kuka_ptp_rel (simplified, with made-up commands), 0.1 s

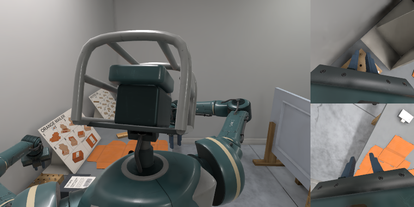R joints 121 59 -124 95 -75 83 22, 471 -350 148, 0 -1 -100, -15 99 -1, 41. L joints 89 35 -97 58 -102 57 -148, 702 303 88, 50 4 -87, 8 -100 0, 20. Torso joints 355. Base. Camera -308 132 656, 86 -41 -29, -44 -90 -3

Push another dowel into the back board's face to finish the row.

L: PTP_REL {A1 -0.07, A2 -0.05, A3 -0.04, A4 -0.04, A5 -0.05, A6 -0.09, A7 0.06}
